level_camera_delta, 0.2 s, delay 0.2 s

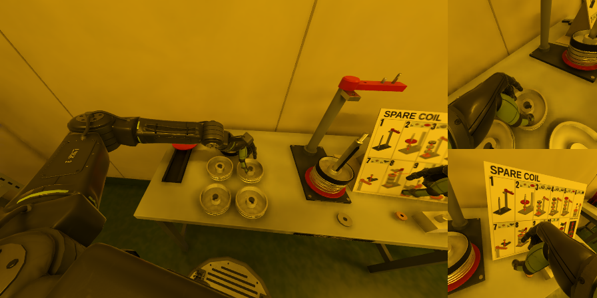R 537 379 229, -21 91 35, 71 -10 70, 29, tips 15 16 124, 15 77 126, 6 43 74, -10 41 66, -22 40 59. L 104 451 372, 36 90 -23, -54 0 -84, 40, tips 15 -9 124, 15 -84 125, 7 -43 74, -10 -40 66, -22 -39 59. Base. Head 17 45. Camera 513, 0 71 70, 100 0 0

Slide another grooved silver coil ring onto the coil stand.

R500500500500500500499t500500500i500500500m500500499r500500500l500500500 L500526499500500500493t500496500i500505500m500500500r500500500l500500500 B500500500
